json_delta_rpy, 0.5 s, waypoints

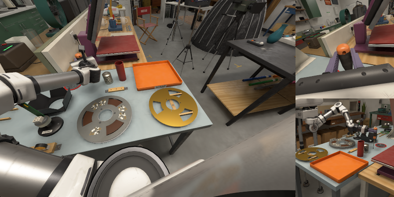R 883 139 175, 95 31 -8, 31 -95 0, 33. Base. Camera 241 -29 455, 61 -23 -76, -36 -93 0

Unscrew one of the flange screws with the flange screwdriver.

{"arm": {"position": {"x": -1.5, "y": 1.5, "z": -10.1}, "rotation": {"roll": -6.1, "pitch": 18.1, "yaw": -0.8}, "grip": 0.27}, "base": {"forward": -0.3, "left": 1.2, "turn_left": 0.0}}
